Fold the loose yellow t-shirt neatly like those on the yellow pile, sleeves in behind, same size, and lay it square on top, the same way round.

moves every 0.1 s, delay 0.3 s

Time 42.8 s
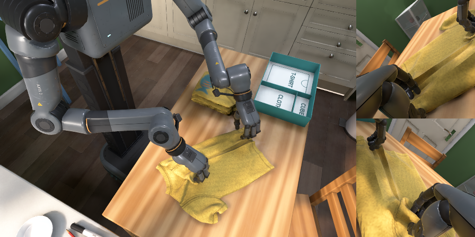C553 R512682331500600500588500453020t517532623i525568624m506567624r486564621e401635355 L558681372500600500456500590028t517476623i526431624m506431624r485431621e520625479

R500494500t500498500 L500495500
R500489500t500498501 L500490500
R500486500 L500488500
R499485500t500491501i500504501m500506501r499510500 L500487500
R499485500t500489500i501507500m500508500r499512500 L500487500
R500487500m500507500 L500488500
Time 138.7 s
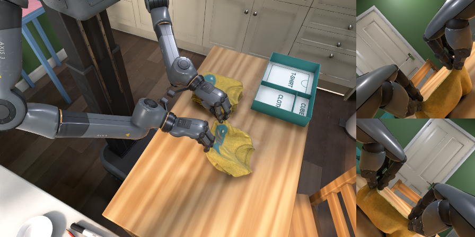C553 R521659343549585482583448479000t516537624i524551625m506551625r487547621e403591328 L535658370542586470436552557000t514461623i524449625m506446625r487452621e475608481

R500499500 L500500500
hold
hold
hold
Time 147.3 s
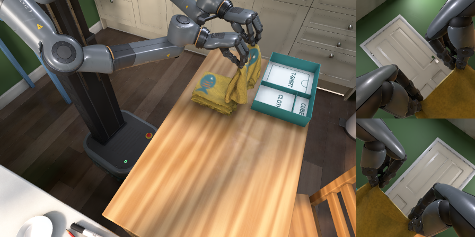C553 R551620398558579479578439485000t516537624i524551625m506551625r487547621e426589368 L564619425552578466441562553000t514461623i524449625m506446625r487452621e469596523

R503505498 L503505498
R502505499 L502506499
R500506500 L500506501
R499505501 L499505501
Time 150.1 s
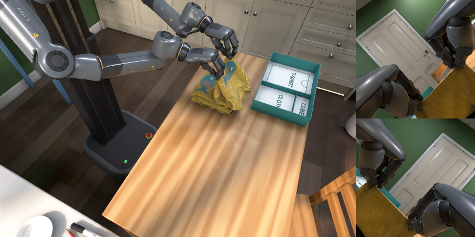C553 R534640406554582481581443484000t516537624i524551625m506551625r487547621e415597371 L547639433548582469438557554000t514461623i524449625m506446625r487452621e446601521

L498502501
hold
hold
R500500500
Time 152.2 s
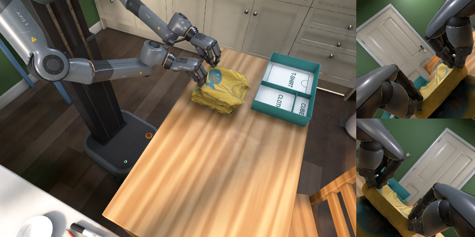C553 R521656413550585483583448482000t516537624i524551625m506551625r487547621e408601374 L534655440544585471435552555000t514461623i524449625m506446625r487452621e427603515

R493508504500500501500 L493508503501500501500
R493508503 L494508503501500501500
R496505502501500501500 L496505502
Re502499497
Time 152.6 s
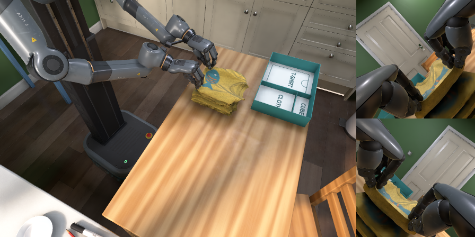C553 R518660414549586484584449482000t516537624i524551625m506551625r487547621e406602375 L531659442543586471434551555000t514461623i524449625m506446625r487452621e424603513

hold
hold
hold
R498502500 L498503501
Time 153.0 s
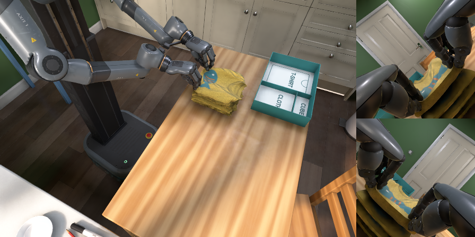C553 R516662415548587484585450481000t516537624i524551625m506551625r487547621e406602375 L529661442542586472434550556000t514461623i524449625m506446625r487452621e423602512

R497505501 L497506502
R497507502 L497507502
R497507502 L497506501
R497507501 L497507502
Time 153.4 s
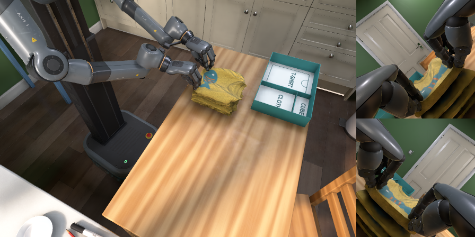C553 R516662415548587485585450481000t516537624i524551625m506551625r487547621e406602375 L529661442542586472434550556000t514461623i524449625m506446625r487452621e422603512

R497507501 L497507502500500501500
L498505501
hold
R500502500
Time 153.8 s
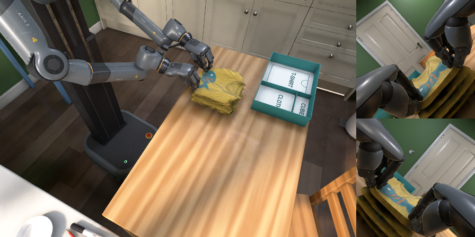C553 R514665416548586484584450481000t516537624i524551625m506551625r487547621e406603376 L528664443542586472434550556000t514461623i524449625m506446625r487452621e420603509

hold
R500502500m500491495r500501500 Lt507471487i498519492m500510495
Rt503522491i499489495m500497497r499506501 Lt505481492i499509496m500504497r500495500
Rt501502497i501506500m500510500r499517502 Lt504500498i501494499m500492499r499488500
Rt501488500i502517500m500515500r498518501 Lt503515500i502484500m500490498r498477502
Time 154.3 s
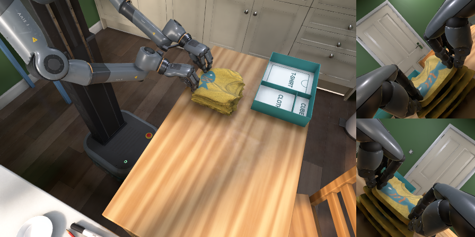C553 R514666416548586484584450481000t516537624i524551625m506551625r487547621e406603377 L527665443542586472434550555000t514460623i524449625m506446625r487452621e420603509

Rt501485500i502517500m500513500r498518500 Lt503518501i502484500m500485500r499484500
Rt500484501i502517499m500512500r499509499 Lt501517501i502484499r499490499
Rt500493500i501506499m500506500r500504499 Lt500507500i501490499m500493501r500497499
Rt500499500r500501499 Lt500501500i500497499m500499500
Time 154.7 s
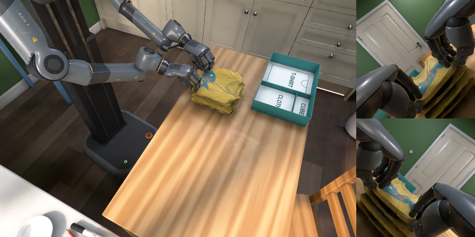C553 R514666416548587484585450481013t517533623i525561625m506562625r486564622e406603377 L527665443541587472433550555012t517467623i525439625m506438623r486436622e420603509

Rt500501500i500498500 Li500502500r500499500
hold
hold
hold
hold
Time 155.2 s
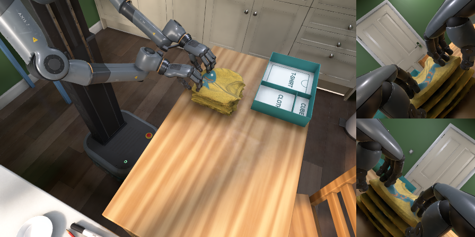C553 R514666416548587484585450481031t517523624i526571624m506570625r485570621e406603377 L527665443541587472433550556031t517477624i526429624m506430624r485430621e420603509

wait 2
R498496501 L499496501
R497492502 L497492502
R496490502 L495490502
R495490501 L495491502
R495490501 L496490502
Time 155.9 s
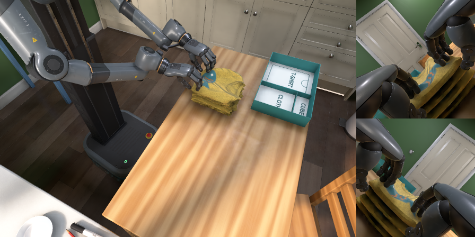C553 R514665417548587485585450481030t517523624i526570624m506570625r485570621e405603376 L527664444541587472433550556030t517477624i526430624m506430624r485430621e420603510

R496490502 L496489502
R494486503 L495486503
R492481504500500501500 L493481504
R491479504 L491479505501500501500
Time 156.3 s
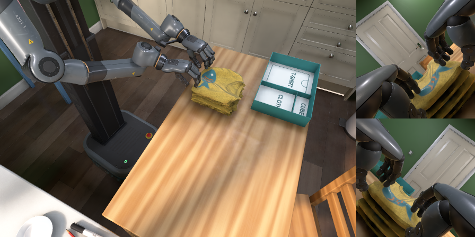C553 R512661417548587485585450481030t517523624i526570624m506570625r485570621e403603375 L525660445541587472433550556030t517477624i526430624m506430624r485430621e419601514

R490479504501500501500e493499494 L491478504
R491480504501500502500 L492479504501500501500
R492481504 L493481503501500501500
R495488503500500501500 L495488502e507490518
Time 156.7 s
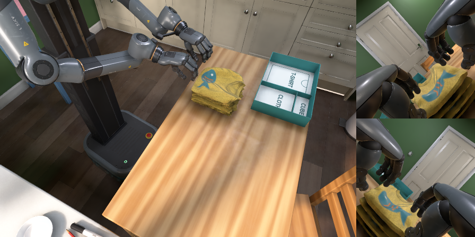C553 R508653419547587485585451481030t517523624i526570624m506570625r485570621e399604373 L521652446540587473433548556030t517477624i526430624m506430624r485430621e419597522

Le505495509
hold
hold
hold
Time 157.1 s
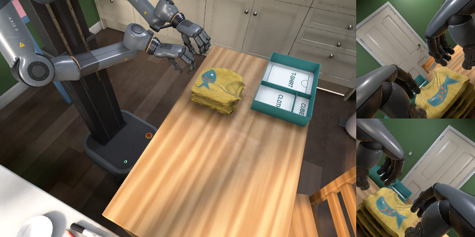C553 R505646420545588486586453481030t517523624i526570624m506570625r485570621e397603372 L518645448540588474432547556030t517477624i526430624m506430624r485430621e421592532

hold
R500499500
hold
Re500504498 Le503502504
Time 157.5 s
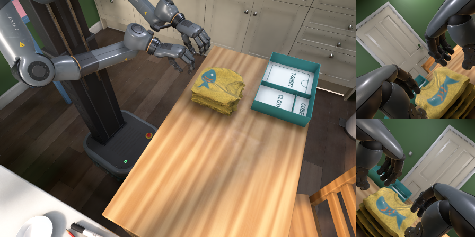C553 R505647420545588486586453481030t517523624i526570624m506570625r485570621e397603372 L519645448540588474432547556030t517477624i526430624m506430624r485430621e421591532

Re500507498 L500499499e504504507
Re500508498 Le505504508
Re500509498 L500499500e505504508
Re500511498 Le506506509
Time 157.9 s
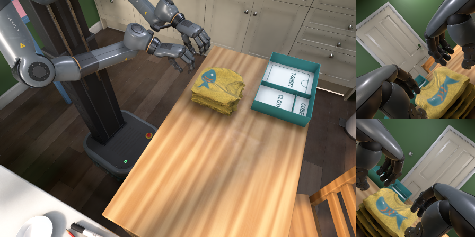C553 R505646420545588486586453481030t517523624i526570624m506570625r485570621e397604371 L519646448539588474432547556030t517477624i526430624m506430624r485430621e421592533

Re500512498 L500499500e507507510
R500499499e500514498 Le508507511
Re500515498 Le509508511
Re500516498 L501499500e509508511
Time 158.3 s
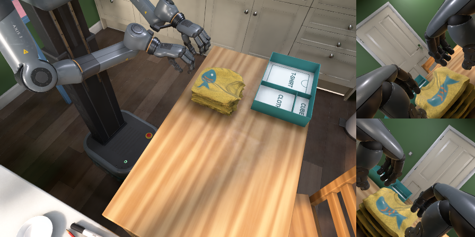C553 R505646421545588486586453481030t517523624i526570624m506570625r485570621e397608371 L518645448539588474432547556030t517477624i526430624m506430624r485430621e424594536

Re501517499 Le510509511
Re502518499 Le510509511
Re502518499 Le510510510
Re502519499 L500499499e509510510
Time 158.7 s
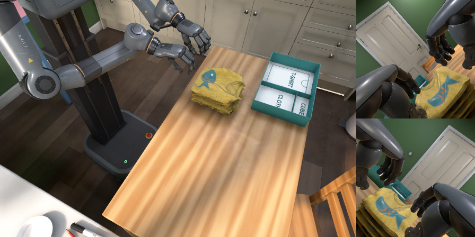C553 R505646420545588486586453481030t517523624i526570624m506570625r485570621e397614370 L519645448539588474432547556030t517477624i526430624m506430624r485430621e427597541

R499499500e503519499 Le510510509
Re503519499 Le510510509
Re504519500 Le509510509
R500500500e504518500 Le509510508
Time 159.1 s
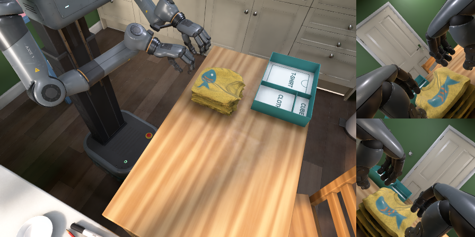C553 R505646420545588486586453481030t517523624i526570624m506570625r485570621e398622369 L518645448539588474432547556030t517477624i526430624m506430624r485430621e432602546

Re504517500 Le508509507
R500500499e504517500 Le508509506
Re504516500 L500500500499500500500e507509506
Re505515501 Le507508505
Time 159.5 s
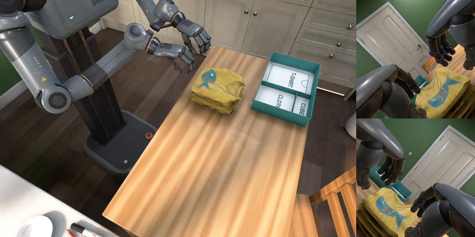C553 R505646421545588486586453481030t517523624i526570624m506570625r485570621e399631369 L518645448539588474432547556030t517477624i526430624m506430624r485430621e436606549

Re504513501 Le507507504
Re504511501 Le507506504
R500501500e504510501 Le516496508
Re503509501 L500500499e531480513
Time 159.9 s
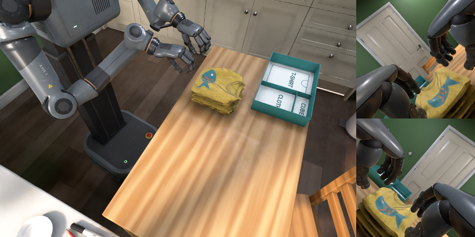C553 R505646420545588486586453481030t517523624i526570624m506570625r485570621e401638369 L518645448539588473432547556030t517477624i526430624m506430624r485430621e439610552

L500501499500501500500e536471512
Le532471508
Le521480504
L499500499
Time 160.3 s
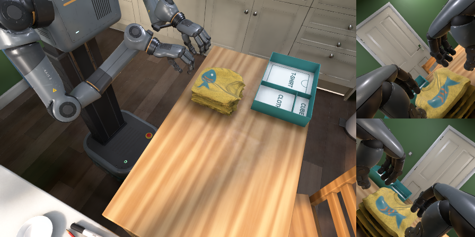C553 R505646421545588486586453481030t517523624i526570624m506570625r485570621e403642370 L518645448539588473432547556030t517477624i526430624m506430624r485430621e447607556

hold
L500500500
hold
hold
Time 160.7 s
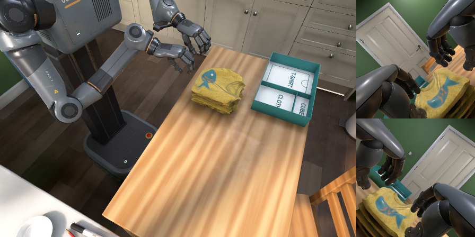C553 R505646420545588486586453481030t517523624i526570624m506570625r485570621e403644370 L518645447539588473432547556030t517477624i526430624m506430624r485430621e456598559

R501499497506501500500 L503499500496499505500
R503498494512501499500 L506498501493499509500
R503497494514501498500 L507498501491499510500
R503497494514501499500 L507498501491498510500
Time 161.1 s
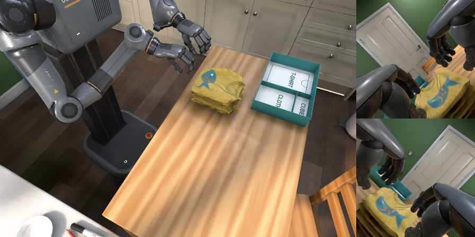C553 R505646420545588487586453480030t517523624i526570624m506570625r485570621e403644370 L519645448538588472432547556030t517477624i526430624m506430624r485430621e456598558

R504497494514502499500 L507498501491498511500
R504497494514502499500 L507498501491499511500e501495501
R504498494513501499500 L507498501491499510500e501495501
R503498494513501498500 L507498501491498510500e501497501
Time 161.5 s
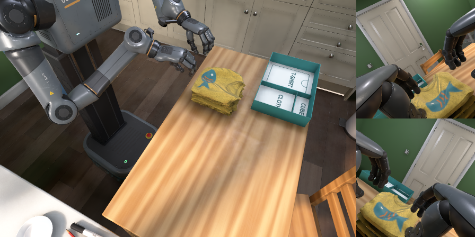C553 R507645418546589505585458469030t517523624i526570624m506570625r485570621e399645370 L521644448525589461423543548030t517477624i526430624m506430624r485430621e455598559

R503498494514502498500 L506498501491498510500e501498500
R503498494514502499500 L507498501491498510500
R504497494514501499500 L507498501491499510500
R504498494514501499500e493501500 L507498501491499510500
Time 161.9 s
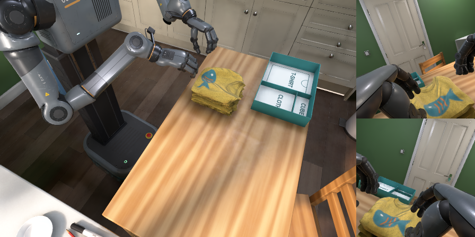C553 R509644417548585522584464459030t517523624i526570624m506570625r485570621e395646370 L524644447512585449416536541030t517477624i526430624m506430624r485430621e455596559

R503498494514502499500e493501500 L507499501491498511500
R503498494514502498500 L507499500490498510500
R505499494514502497500 L508499499489498510500
R507500494515502496500 L509499499488498510500
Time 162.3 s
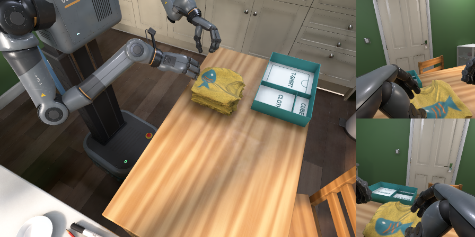C553 R510643415549578538582473450030t517523624i526570624m506570625r485570621e392647371 L526643448500578438410528534030t517477624i526430624m506430624r485430621e456594559

R508499493515502496500 L510500499488498510500
R508499493515502496500 L509500498487498510500
R507500493515502495500 L509499497487498509500
R507500494516503495500 L509500498488497509500
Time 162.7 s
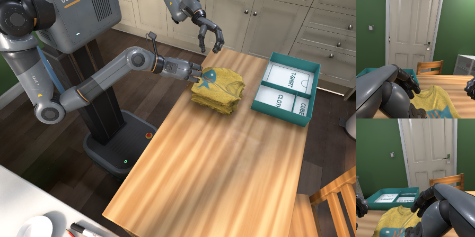C553 R513642412554565553580481442030t517523624i526570624m506570625r485570621e388648373 L530642447491566425406519528030t517477624i526430624m506430624r485430621e458596559

R507499494516503496500 L509500498487497510500
R508500494515502496500 L509500498487498510500
R508500494515502495500 L510500498488498510500
R508500494515503495500 L509500497488498510500
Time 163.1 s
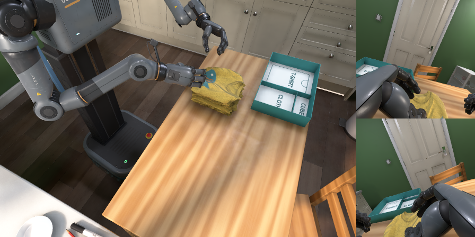C553 R517641410560547565577491436030t517523624i526570624m506570625r485570621e385649378 L534641445486548413403510521030t517477624i526430624m506430624r485430621e459601557

R507500494516503496500 L509500497487498509500
R507500494516502496500 L509500498487497509500
R508500494515502495500 L509500498487497510500
R507500494514502496500 L508500497488498510500
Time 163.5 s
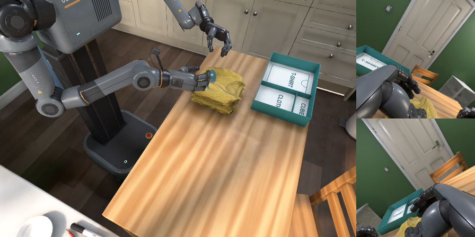C553 R520640408565527571574501433030t517523624i526570624m506570625r485570621e384650383 L538641444482528405402498518030t517477624i526430624m506430624r485430621e461605555

R504501497509502498500 L505500498493499506500
R501500499503501499500
hold
hold
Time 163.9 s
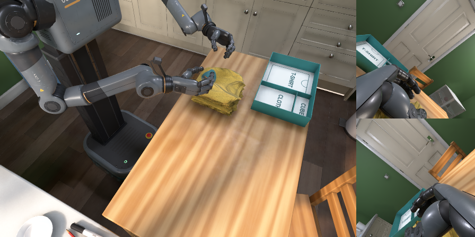C553 R523640405568507573572512432030t517523624i526570624m506570625r485570621e385651387 L542640443483507402402488516030t517477624i526430624m506430624r485430621e463610552

R500500500 Li500499501
Lt515494500i501488501m500495502r500499500
Lt540475492i503469499m500478504r499488502
Lt550455477i505447486m500446497r497465500
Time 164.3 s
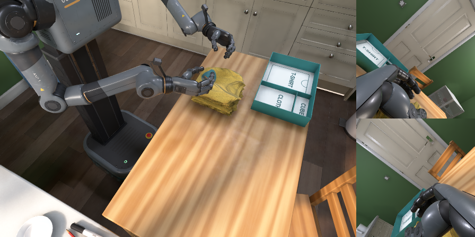C553 R523640405568506573572512432030t517523624i526570624m506570625r485570621e385651388 L542640443484507402402487515030t517477624i526430624m506430624r485430621e463610552

Lt536441462i506443474m500432482r494440486
Lt501441457i504462477m500444476r494443476
Li502482485m500474484r497467481
Lt486482487i501493492m500490491r499489491
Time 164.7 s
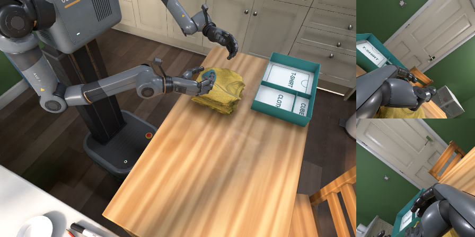C553 R523640405568506573572512432030t517523624i526570624m506570625r485570621e385651388 L542640443484507402402487515040t565447611i530388619m506392627r483406623e463610552

Lt495495497m500494494r499494494
Ri500501500 Lt498498499i500497497
Rt515506500i501511501m500505501r500501500 Lr499495495
Rt539524493i503533497m500526504r499512502
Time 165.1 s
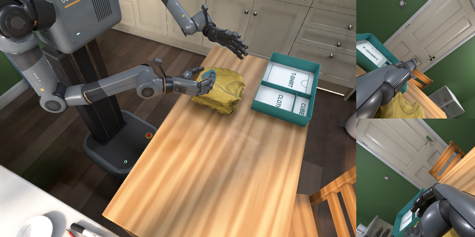C553 R524640405568506573572512432030t517523624i526570624m506570625r485570621e385651388 L542640443484507402402487515027t560398575i533359598m506351606r479361602e463610552

Rt550544478i506554486m500557496r496539499 Lr500499499
Rt537558462i506558474m500570480r495554490
Rt503560457i504539476m500551477r494558474
Rm500527480
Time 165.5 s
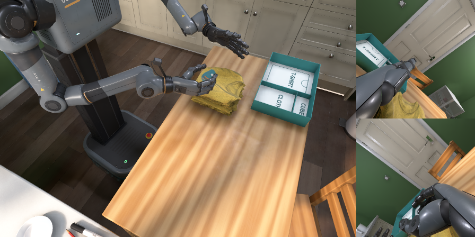C553 R524640405568506573572512432037t544536622i528592624m506586628r485578623e385651388 L542640443484507402402487515029t558397574i533357596m506347602r478356597e463610552

Rt486519486i501506493m500511489r498518485
Rt493506497r499506495
R500501500t497502499r500502498 L500501499
R502506500500500499500 L500506497499499499500
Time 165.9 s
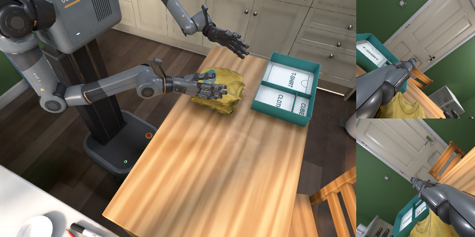C553 R524640405568506573572512432029t563600576i533640599m506649605r478641600e385651388 L542640443484507402402487515029t558397574i533357596m506347602r478356597e463610552

R504511500499499498500 L501512495498498498500
R505513500499499497500t501500500 L502514495498498497500
R505515500500500497500 L502514495499498497500
R504515500500500497500t499500500 L501514494499498498500
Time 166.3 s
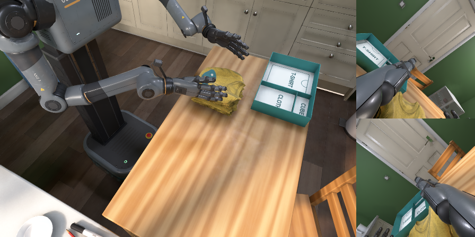C553 R524642405568506573572511432028t559603574i533642597m506653601r478644597e385651389 L542641442485506401402489515029t558397574i533357596m506347602r478356597e462612551

R504514500499500497500t497501500 L502515494498498497500
R504514499499499497500 L502515494498498497500
R504514499499499497500t496502500 L502514495498498498500
R505515499499500497500t500500499 L501514494498498498500
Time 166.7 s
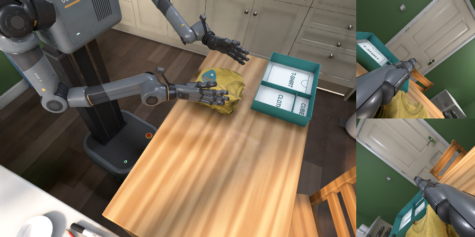C553 R526648405568504574573507432029t560602574i533642597m506653601r478644597e387651388 L543648439488504401401493512028t558397574i533357596m506347602r478356597e461620547

R505514501500500498500t501500500 L501514494499498498500
R504509503500500499500 L500509495499499498500
R503504505 L498505495
R502502506 L497503494
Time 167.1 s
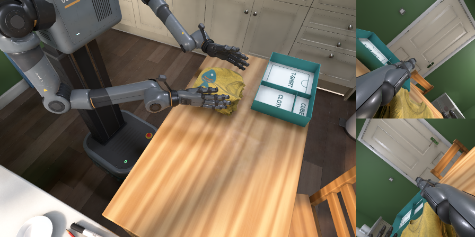C553 R528654405567501574574503433028t557604574i533642597m506653601r478644597e389651387 L544654436490501400400497510028t558397574i533357596m506347602r478356597e459627541

R502502506 L496502494
R503501506 L496501494
R504501506 L497500493
R504500507 L497500493
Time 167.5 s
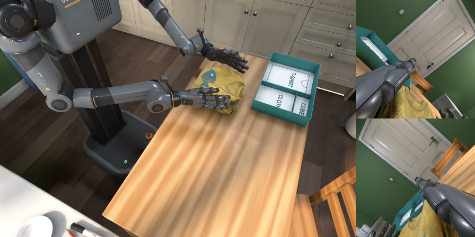C553 R529656407567501574574502433028t558603574i533642597m506653601r478644597e391651389 L543656434491501400400499509028t558397574i533357596m506347602r478356597e459630539

R504500507 L497500494
R503500507 L497500494
R503500507 L497500493
R503500507 L496500493
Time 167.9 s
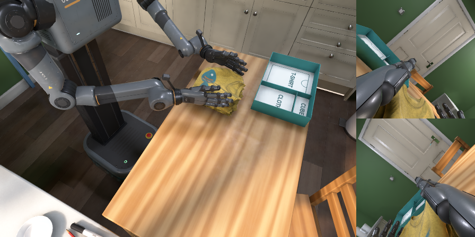C553 R531656410567501574574502433028t558603574i533642597m506653601r478644597e392651392 L542656431491501400400499509028t558397574i533357596m506347602r478356597e458632537

R503500507 L496500493
R504500507 L496501494
R504500507 L497500494
R503500506 L497500493
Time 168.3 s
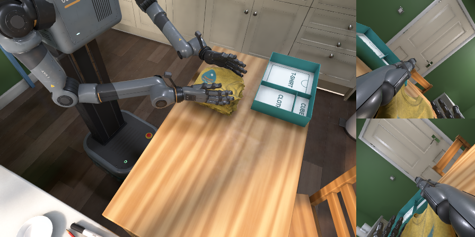C553 R532656413567501574574503433028t558603574i533642597m506653601r478644597e394651395 L540656428491501400400499509028t558397574i533357596m506347602r478356597e457633535

R503500506 L497500493
R502500504
L499500499
hold
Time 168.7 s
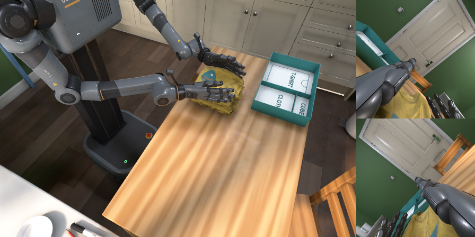C553 R534657417567501574574502433028t558603574i533642597m506653601r478644597e395650398 L539657425491501400400499509028t558397574i533357596m506347602r478356597e456635534

hold
R497500495 L502500505
R495499491 L504499509
R494499489 L505499510
R494499489 L505499510
